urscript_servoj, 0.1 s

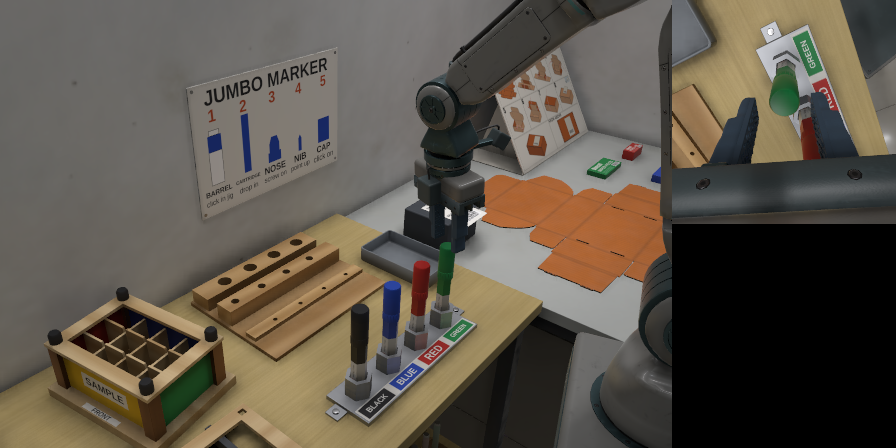R joints 3 7 -20 127 -4 47 108, 382 -152 167, -6 -8 -99, -79 61 0, 40. Torso joints 511. Camera 204 667 652, 36 -79 -49, -91 -41 0
servoj([0.0452, 0.1294, -0.3539, 2.2213, -0.0782, 0.8260, 1.8799])
rq_move(162)
set_torso([0.511])

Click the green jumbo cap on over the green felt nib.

servoj([0.0329, 0.0472, -0.3540, 2.1470, -0.1039, 0.9821, 1.8960])
